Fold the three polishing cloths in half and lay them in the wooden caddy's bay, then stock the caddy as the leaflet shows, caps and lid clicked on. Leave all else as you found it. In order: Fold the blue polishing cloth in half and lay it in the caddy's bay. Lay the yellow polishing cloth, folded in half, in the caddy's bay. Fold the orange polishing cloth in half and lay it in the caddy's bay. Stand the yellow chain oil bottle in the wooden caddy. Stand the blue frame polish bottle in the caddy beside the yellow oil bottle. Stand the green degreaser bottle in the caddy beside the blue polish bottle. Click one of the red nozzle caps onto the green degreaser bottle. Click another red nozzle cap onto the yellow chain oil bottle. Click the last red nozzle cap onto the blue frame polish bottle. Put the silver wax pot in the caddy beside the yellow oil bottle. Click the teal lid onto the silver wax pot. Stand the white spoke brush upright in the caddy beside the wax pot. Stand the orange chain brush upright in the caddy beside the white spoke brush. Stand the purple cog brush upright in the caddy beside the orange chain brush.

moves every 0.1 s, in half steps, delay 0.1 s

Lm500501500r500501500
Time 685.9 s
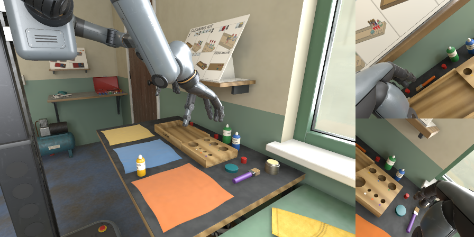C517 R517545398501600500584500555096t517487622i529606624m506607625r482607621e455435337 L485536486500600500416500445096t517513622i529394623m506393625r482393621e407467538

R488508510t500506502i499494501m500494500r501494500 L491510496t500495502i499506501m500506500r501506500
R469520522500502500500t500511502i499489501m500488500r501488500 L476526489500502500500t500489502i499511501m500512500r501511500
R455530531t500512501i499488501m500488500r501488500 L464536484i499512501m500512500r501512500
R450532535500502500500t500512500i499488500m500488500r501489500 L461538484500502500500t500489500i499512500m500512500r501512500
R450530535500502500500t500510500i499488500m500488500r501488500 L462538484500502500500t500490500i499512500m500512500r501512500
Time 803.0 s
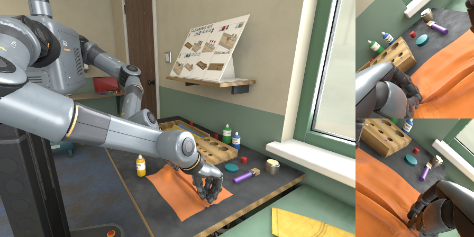C517 R517595368499600500585501553000t517545624i525559625m506555625r487547621e427507316 L493595406499600500415500447000t517448617i524444624m506447623r487450621e443516474

R502490502m500494500
R502488500t500504499i500498499m500497499r500502500
R502488500t502519492i499489496m500494496
R502490502t505534483i498481492m500490493r500501500
R502492502t505530483m500489494r500503500
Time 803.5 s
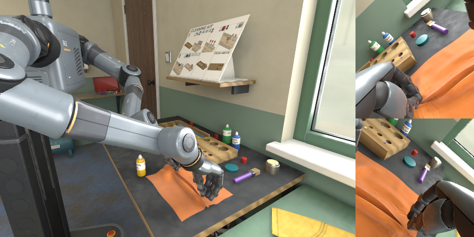C517 R518593368499600500585501552000t517546623i524557624m506552625r487549620e427506316 L493595406499600500415500447000t517448617i524444624m506447623r487450621e443516474

Rt504523487i499486494m500491495
Rt503513492i499491497m500494497
Rt502508495i500494498m500495498
Rt501501498i500499500m500498499
Rt500497500i500502501m500499500
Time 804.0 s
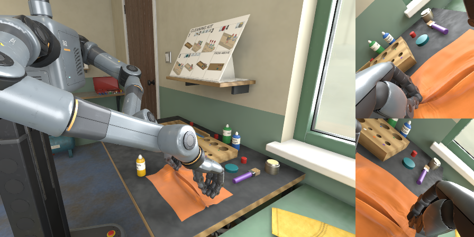C517 R518592369499600500585501553000t516547622i524556624m506552625r487552620e428505316 L493595406499600500415500447000t517448617i524444624m506447623r487450621e443516474

hold
R498500500
hold
Ri500499500
hold
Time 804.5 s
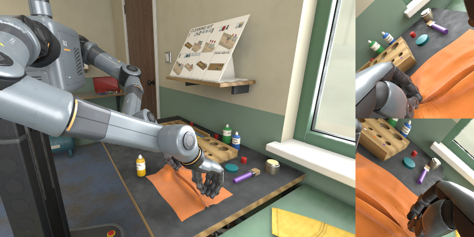C517 R518592368499600500585501553000t517544622i524557625m506551625r487552621e427505316 L493595406499600500415500447000t517448617i524444624m506447623r487450621e443516474

hold
R502500502t499498500i500501499m500502500r500502501
R505500503498498500500t499486502i501510501m500514502r499511502
R505500503t499472502i502522501m500526503r498521501
R502500502500500500500t500469500i502523500m500526500r498523500
Rt500479499i502516499m500515498
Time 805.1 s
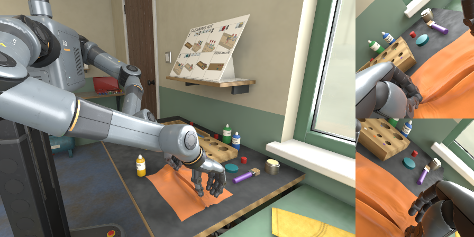C517 R519592369499600499585501553030t516525624i526572626m506570628r486567622e428506316 L493595406499600500415500447000t517448617i524444624m506447623r487450621e443516474

Rm500509498r499511499 L500498500
Rr499507499
hold
Rt501500501m500501499
R500506500
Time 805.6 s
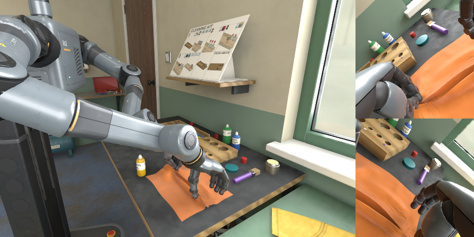C517 R518592369499600499585501553057t516510623i527583625m506583625r484583621e428506316 L493595406499600500415500447000t517448617i524444624m506447623r487450621e443516474

R498514500
R498516502
R498516500
R498516500500502500500
R498516502
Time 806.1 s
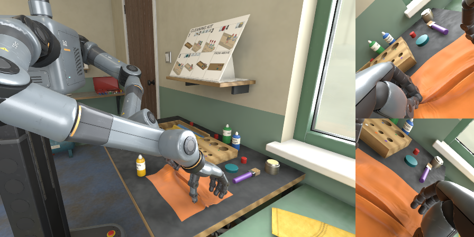C517 R518596369499600499585501553057t517510624i527583625m506583624r484583621e428508317 L493595406499600500415500447000t517448617i524444624m506447623r487450621e443516474

hold
R498504500
hold
R500500500
hold
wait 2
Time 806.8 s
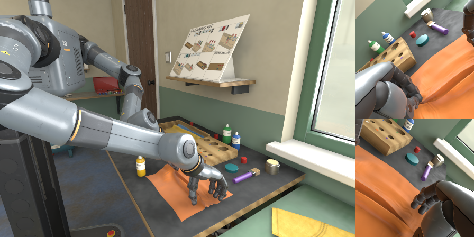C517 R518597369499600499585501552057t517510624i527583625m506583624r484583621e428509317 L493595406499600500415500447000t517448617i524444624m506447623r487450621e443516474

R500502500
R500506500
R500506500
R500506500
R498506502
R498508500
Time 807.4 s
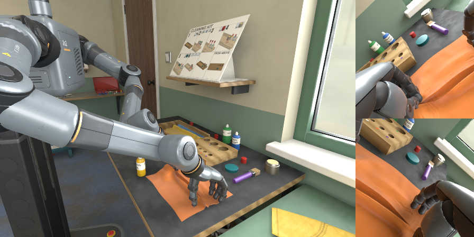C517 R518598369499600499585501552056t517510624i527583625m506583624r484583621e428510318 L493595406499600500415500447000t517448617i524444624m506447623r487450621e443516474

Rm500500501
hold
hold
hold
Rt500501499m500501501
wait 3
Rt500506500i500495500m500495500r500495500
hold
R498508500500500502500i500495500r500495500
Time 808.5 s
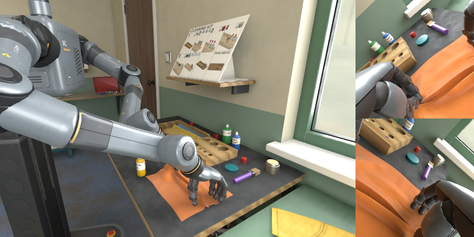C517 R518598369500600499585500552051t517513623i527581625m506582624r484580621e428511318 L493595406499600500415500447000t517448617i524444624m506447623r487450621e443516474

Rt500504500i500495500m500495500r500495500
R495508497500500502500i500495500m500495500r500495500
Rt500504500i500495500r500495500
Ri500495500m500500501r500495500
Rt500504500i499495500m500501500r500495500
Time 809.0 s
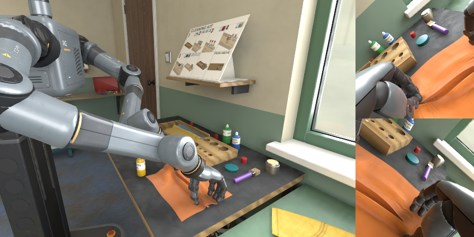C517 R518598369501600500585500553044t517517623i526576625m506578624r485573621e428511318 L493595407499600500415500447000t517448617i524444624m506447623r487450621e443516474

Ri499494500r500495500
Rt500504500i499494500r500495500
Rt500504500i500498499r500495500
Rt500504500r500495500
Rt500504500r500495500
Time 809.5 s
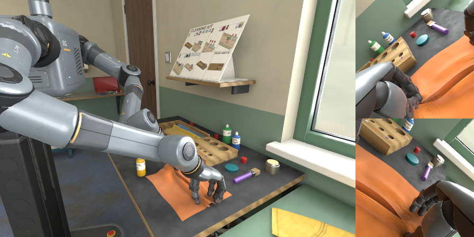C517 R518598369501600500585500553040t517521623i526575625m506579624r486565621e428511318 L493595407499600500415500447000t517448617i524444624m506447623r487450621e443516474

Rt500504500i500499500r500495500
Rt500504500i500501500r500495500
R498508500t500504500m500500501r500495500
Rt500505500r500495500
Rt500505500r500495500
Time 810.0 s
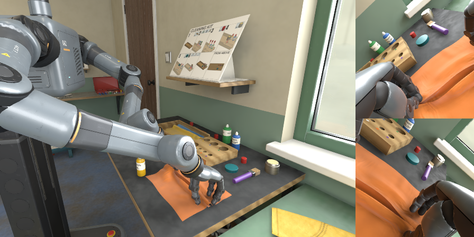C517 R518598369500600499585500552038t517523624i526574624m506581625r487557621e428511318 L493595406499600500415500447000t517448617i524444624m506447623r487450621e443516474

R498508500502500500500t500506500r500495500
Rt501516496i499492499m500495499r498517500
R500508500t503530489i499484496m500490497
R500506500t505541481i498478493m500485496r499514500
Rt504528486i499483495m500487497r500503500
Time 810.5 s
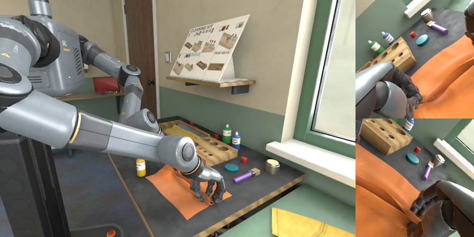C517 R518599369500600500585500553008t518545618i525563622m506576623r485569621e428511318 L493595406499600500415500447000t517448617i524444624m506447623r487450621e443516474

R498504500t503516492m500491499r500498500
Rt503515493i499484495m500494500r500496500
R498506500t504516492i499482494m500494499r500496500
Rt504517491i498481494m500494499r500496500
Rm500493498r500497500
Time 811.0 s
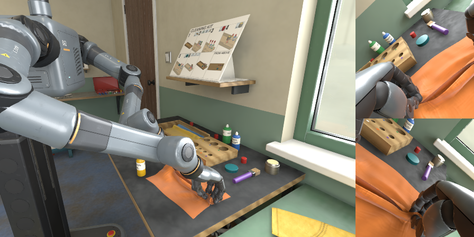C517 R518599369500600500585499553000t517552616i525564623m506566623r486566621e428511318 L493595406499600500415500447000t517448617i524444624m506447623r487450621e443516474

Rt504518490i498480493r500497500
Rt504519489i498480492m500493498
Rr500498500
Ri498479492
Rt505519489m500493497
Rr500499500
Rt505520489
Rm500492498
R500506500t505520488m500492497
Rt505520488i498478491r500499500
R500508500
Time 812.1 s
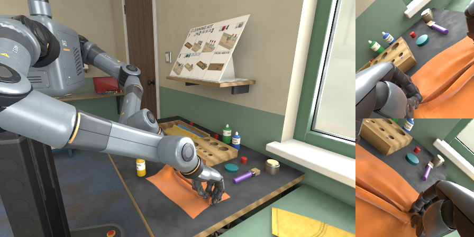C517 R518598369500600500585499553000t517552617i525563624m506565623r486561621e427511318 L493595406499600500415500447000t517448617i524444624m506447623r487450621e443516474

hold
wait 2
R498502500 L500498500
R498496500 L500494500
R498492500 L502490500
R498488500 L500490500
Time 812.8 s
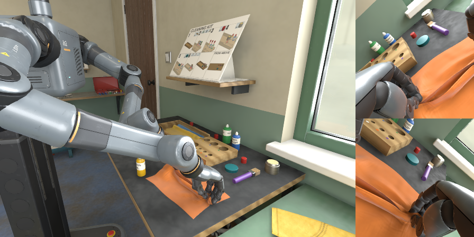C517 R518598369500600500585500553000t517552617i525563624m506565623r486561621e427510317 L493594406499600500415500447000t517448617i524444624m506447623r487450621e443516474

R498488500m500492497 L500490500
R500488500 L500492500
R500486498 L500492502500502500500
R500484500 L500488502
R501478504 L503478505
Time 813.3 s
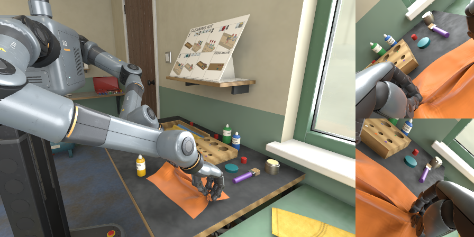C517 R518594369500600500585500553000t517552617i525563624m506565623r486561621e427508316 L493591407499600500415500447000t517448617i524444624m506447623r487450621e444515475

R503468507 L506468509
R504462509 L508462512
R504462511 L507462514
R504464511498500502500 L505464513e510480522
R504464509 L508462512e510478519
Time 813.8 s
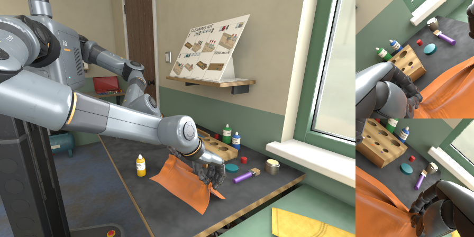C517 R518586371500600500585500552000t517552617i525563624m506565623r486561621e427503315 L495583409500600500415500447000t517448617i524444624m506447623r487450621e446512479

R504462509 L508462512500502500500e510480519
R504462509 L506462511e508482518
R502462509500502500500 L508462512
R502466509 L508466512
R503480507 L505478507
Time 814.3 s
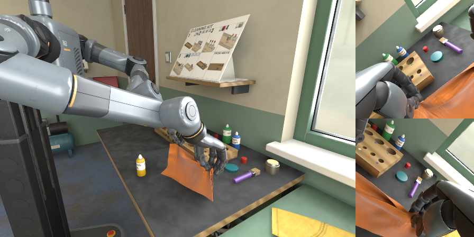C517 R519575373500600499586501552000t517552617i525563624m506565623r486561621e428498314 L497572412500600500414500448000t517448617i524444624m506447623r487450621e448506485

R502492502
L500500500
R500500500
hold
hold
